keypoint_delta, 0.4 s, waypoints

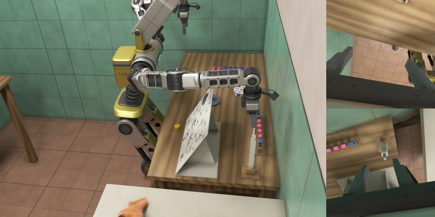R 306 869 1104, 10 100 -2, -22 0 -98, 50. L 77 835 2059, 0 100 0, -15 0 -99, 110. Base. Camera 1165, -5 58 82, 100 8 0

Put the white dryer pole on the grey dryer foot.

R503511487502500499499499499 L500500500 B500500500
